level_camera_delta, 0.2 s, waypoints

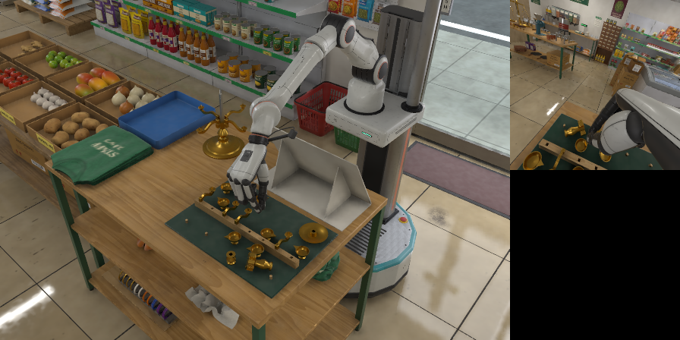R 2 1026 1158, 21 95 -23, -67 -3 -74, 0, tips 21 59 177, 23 75 178, 9 62 105, -14 57 93, -30 56 84. Base. Camera 2041, -1 61 79, 100 1 0

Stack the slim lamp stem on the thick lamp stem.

R500505485503494504500t500502499i500499499m500500500r500500499l500500499 B500500500
